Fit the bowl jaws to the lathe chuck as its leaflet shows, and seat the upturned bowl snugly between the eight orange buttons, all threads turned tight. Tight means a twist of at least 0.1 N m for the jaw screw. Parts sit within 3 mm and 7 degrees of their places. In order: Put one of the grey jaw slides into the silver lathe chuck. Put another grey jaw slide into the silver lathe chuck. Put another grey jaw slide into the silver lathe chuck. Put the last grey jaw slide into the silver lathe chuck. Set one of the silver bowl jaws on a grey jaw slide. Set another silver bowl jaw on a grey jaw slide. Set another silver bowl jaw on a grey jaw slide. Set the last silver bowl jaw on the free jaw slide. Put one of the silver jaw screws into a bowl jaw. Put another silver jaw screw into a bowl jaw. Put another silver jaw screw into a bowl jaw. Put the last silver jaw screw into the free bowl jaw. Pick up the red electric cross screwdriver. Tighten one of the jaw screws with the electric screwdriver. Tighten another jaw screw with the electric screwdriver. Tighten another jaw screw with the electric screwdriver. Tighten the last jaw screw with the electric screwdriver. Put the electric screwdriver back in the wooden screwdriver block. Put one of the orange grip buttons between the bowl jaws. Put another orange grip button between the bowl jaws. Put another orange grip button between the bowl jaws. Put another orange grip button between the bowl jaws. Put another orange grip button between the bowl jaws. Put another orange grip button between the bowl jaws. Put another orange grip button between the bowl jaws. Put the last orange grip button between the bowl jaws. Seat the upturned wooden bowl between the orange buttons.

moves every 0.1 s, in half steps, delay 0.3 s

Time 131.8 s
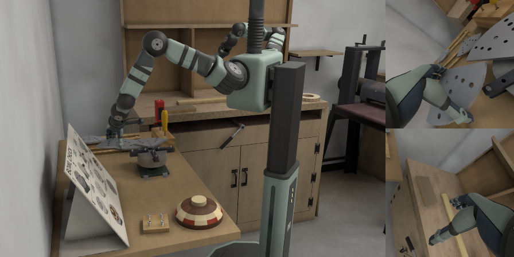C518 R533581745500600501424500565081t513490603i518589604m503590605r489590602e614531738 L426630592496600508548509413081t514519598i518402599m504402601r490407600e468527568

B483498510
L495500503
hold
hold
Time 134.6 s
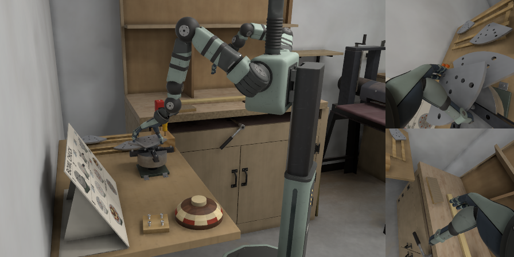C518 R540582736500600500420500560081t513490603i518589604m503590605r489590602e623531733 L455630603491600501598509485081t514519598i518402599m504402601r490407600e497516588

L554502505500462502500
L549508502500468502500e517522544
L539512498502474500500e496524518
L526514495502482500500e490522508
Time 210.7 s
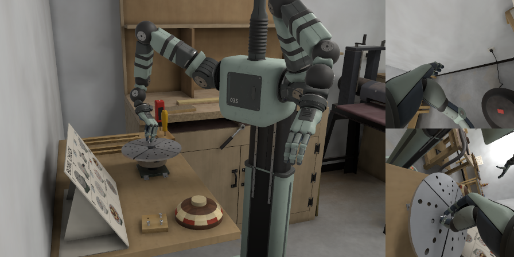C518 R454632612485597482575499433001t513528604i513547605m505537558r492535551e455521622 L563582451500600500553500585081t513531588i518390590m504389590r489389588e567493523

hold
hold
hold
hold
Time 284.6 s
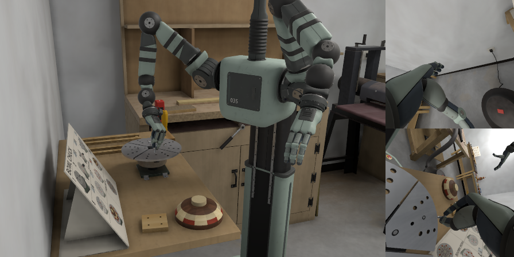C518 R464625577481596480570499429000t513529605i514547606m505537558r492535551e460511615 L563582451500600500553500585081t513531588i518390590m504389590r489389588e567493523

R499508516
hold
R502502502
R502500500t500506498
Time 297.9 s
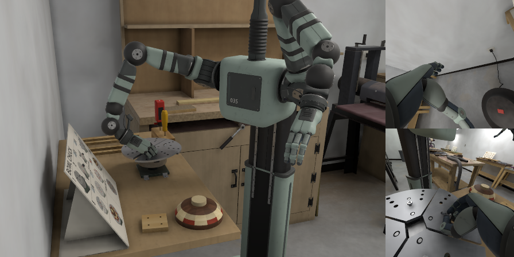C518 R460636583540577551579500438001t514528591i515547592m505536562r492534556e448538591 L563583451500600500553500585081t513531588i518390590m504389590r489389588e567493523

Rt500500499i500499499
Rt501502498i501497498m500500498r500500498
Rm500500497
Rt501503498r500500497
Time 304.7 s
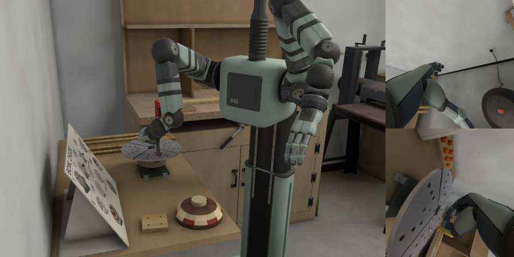C518 R462626586531562573408500539000t515531591i516543592m505537556r492535550e477532553 L563583451500600500553500585081t513531588i518390590m504389590r489389588e567493523

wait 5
R499502504
hold
hold
hold
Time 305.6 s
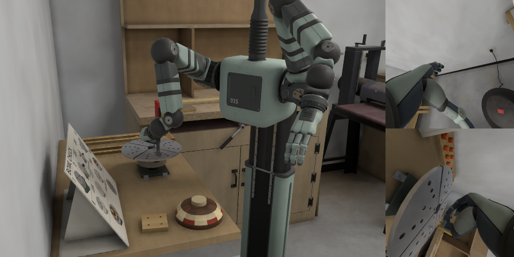C518 R462626587532562572408500540000t515530590i516543592m505537557r492535551e477532553 L563583451500600500553500585081t513531588i518390590m504389590r489389588e567493523

R502508502
R504516503
R504522503
R502526502
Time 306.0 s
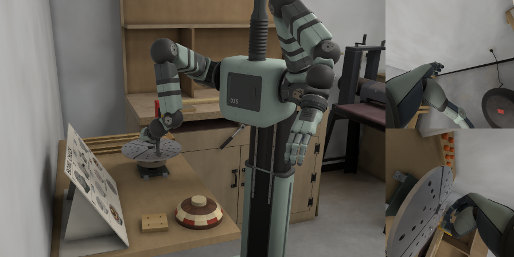C518 R462627587532562572408500540000t515530590i516543592m505537557r492535551e476533553 L563583451500600500553500585081t513531588i518390590m504389590r489389588e567493523

R502522502
R502516502
R502508502
hold
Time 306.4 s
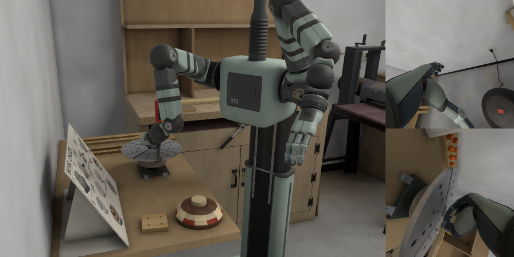C518 R462632587532561572409500540000t515530590i516543592m505537557r492535551e476537552 L563583450500600500553500585081t513531588i518390590m504389590r489389588e567493523

hold
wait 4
R502500498509500496500
R503500496516500493500
R500500498511500494500
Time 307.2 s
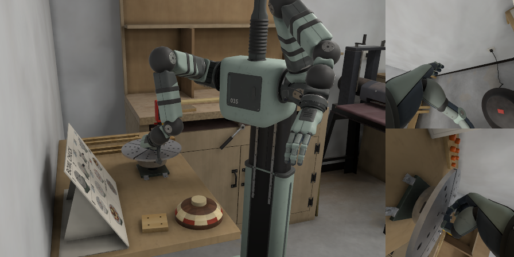C518 R462634587532561572408500540000t515530590i516543592m505537557r492535551e476539551 L563583451500600500553500585081t513531588i518390590m504389590r489389588e567493523

hold
hold
hold
R502502502
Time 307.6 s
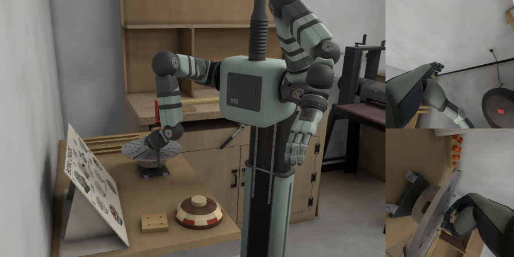C518 R462634586534554577409500540000t515530590i516543592m505537557r492535551e478542548 L563583450500600500553500585081t513531588i518390590m504389590r489389588e567493523

hold
R500502502
R500502502
R502502502
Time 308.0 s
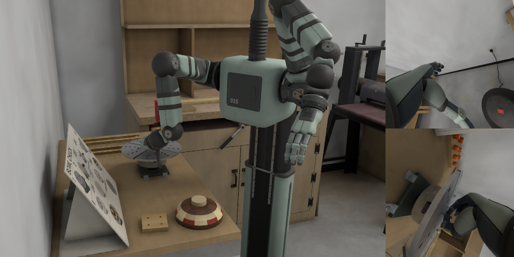C518 R462634586534554577408500540000t515530590i516543592m505537557r492535551e478543548 L563583451500600500553500585081t513531588i518390590m504389590r489389588e567493523

hold
hold
hold
hold
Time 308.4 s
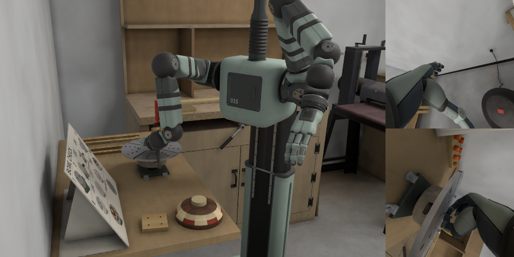C518 R462634586534554577408500540000t515530590i516543592m505537557r492535551e478543548 L563583451500600500553500585081t513531588i518390590m504389590r489389588e567493523

R502500502504500499500
R500502500509500498500
R500502500509500498500
R500500500509500498500
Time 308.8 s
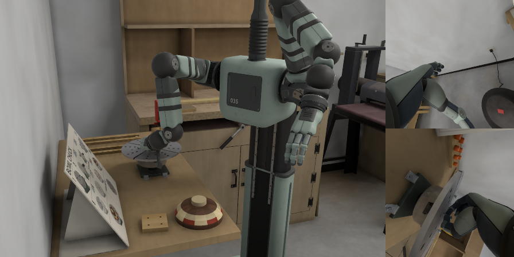C518 R462634586534554577408500540000t515530590i516543592m505537557r492535551e478544548 L563583451500600500553500585081t513531588i518390590m504389590r489389588e567493523

R502502500509500496500
R502502500507500495500
hold
hold
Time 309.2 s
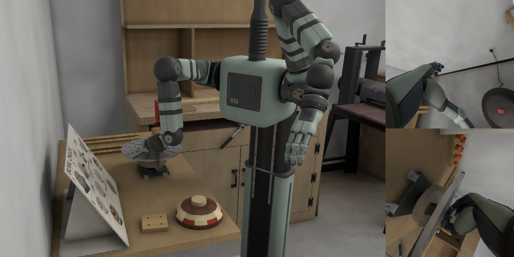C518 R462635586535548580409499540000t515530590i516543592m505537557r492535551e480547546 L563583450500600500553500585081t513531588i518390590m504389590r489389588e567493523

hold
hold
hold
Rt500501499i500499499
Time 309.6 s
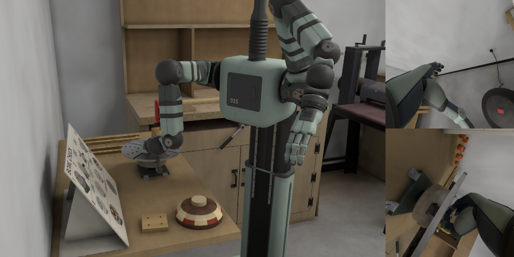C518 R462635586536545582409500540000t515530590i516543592m505537557r492535551e481549545 L563583451500600500553500585081t513531588i518390590m504389590r489389588e567493523

Rt500499500i500499500
Ri500501500
Rt500499500
Rt500499500i500502500
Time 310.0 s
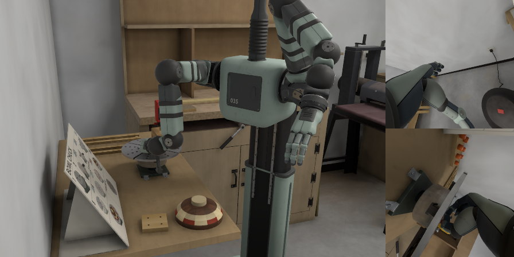C518 R462635586536545582408500540000t515530590i516543592m505537557r492535551e481549545 L563583451500600500553500585081t513531588i518390590m504389590r489389588e567493523

Rt500497500i499505500m500500501r500500501
Rt500493500i499509500m500500502r500499503
Rt499491501i498511500r500499503
Ri499509500m500500502r500499503
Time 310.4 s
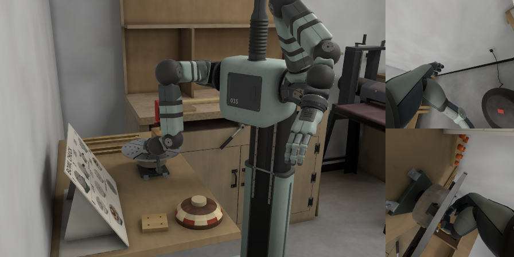C518 R462635586536545582408500540000t515529590i516544592m505537557r492535551e481549545 L563583450500600500553500585081t513531588i518390590m504389590r489389588e567493523

Rt500497500m500500502r500500502
Rt500501500m500499503
hold
Rt500501500
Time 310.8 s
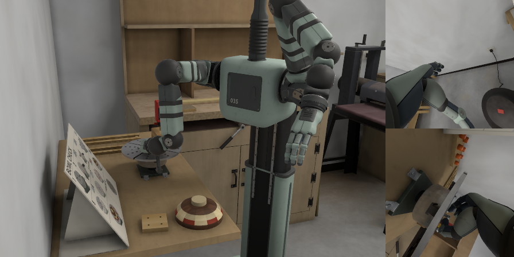C518 R462635586536545582408500540013t514521591i514556592m505537559r492533554e481549545 L563583450500600500553500585081t513531588i518390590m504389590r489389588e567493523

Rm500500501
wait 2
R501498506
R504494511
R504494511
R504498509
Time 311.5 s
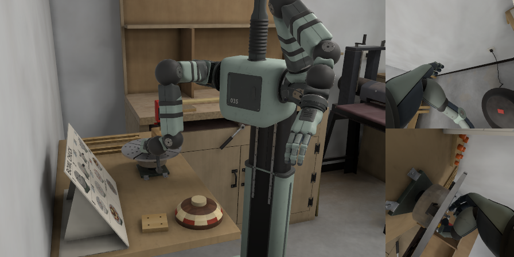C518 R462635586536545582408500540012t514522591i514557592m505536562r492534555e481549545 L563583450500600500553500585081t513531588i518390590m504389590r489389588e567493523

hold
R501498504502500500500
Rt500502500i500498500
Rt501505500i501495500
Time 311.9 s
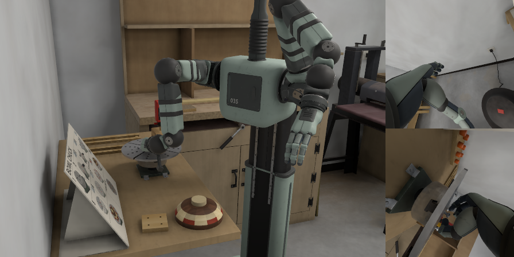C518 R463634588536545582408500540012t514522591i514557592m505536562r492534555e480547546 L563583451500600500553500585081t513531588i518390590m504389590r489389588e567493523

hold
Ri500495500
Ri500495500
Rt500501500i501495500
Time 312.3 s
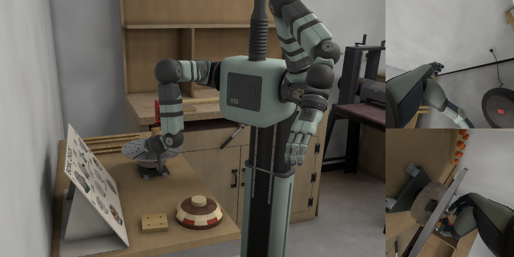C518 R463634588536544582408500540007t515525591i515553592m505536562r492534555e480548546 L563583450500600500553500585081t513531588i518390590m504389590r489389588e567493523

Rt500502500i501495500
Ri501495500
Rt500500499i500499499
Rt500501498i500498498m500500498r500500499
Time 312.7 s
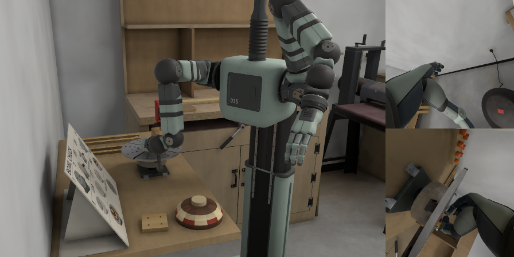C518 R463634588536544582408500540003t515527591i515549592m505536562r492534555e480548546 L563583451500600500553500585081t513531588i518390590m504389590r489389588e567493523

Rm500500497r500500498
Rt500504499i500496499
Rm500500497r500500498
Rr500500498
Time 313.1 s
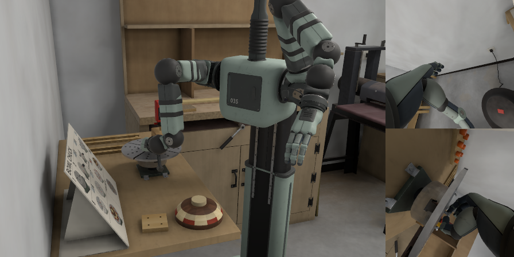C518 R463634588536544582408500540002t515527590i516547591m506537561r492534554e480548546 L563583451500600500553500585081t513531588i518390590m504389590r489389588e567493523

hold
Rr500501498
R502500500t500502499i500498499
hold
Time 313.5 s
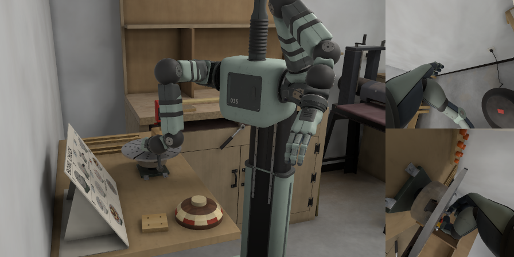C518 R463634588536544582408500540000t515528590i516546592m506537558r492534552e480548546 L563583451500600500553500585081t513531588i518390590m504389590r489389588e567493523

R498500500i500498499
Rt500501500
R500500500
R502500498t500502500
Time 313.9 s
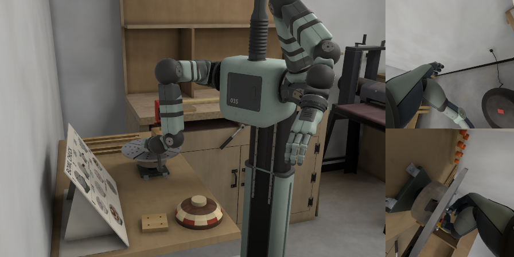C518 R463634588536544582408500540000t515531590i516544591m506536558r492535551e481548546 L563583451500600500553500585081t513531588i518390590m504389590r489389588e567493523

R504500501
R504502503i500498499
R501502504
R497500505
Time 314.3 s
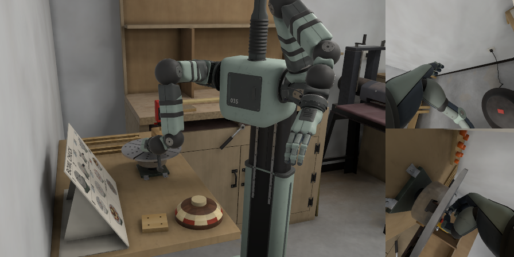C518 R463634587536544582408500540000t514531590i516544591m506536558r492535551e481548545 L563583451500600500553500585081t513531588i518390590m504389590r489389588e567493523

R497500504t500502499i500498499
R498500500
R500500500
R504500501
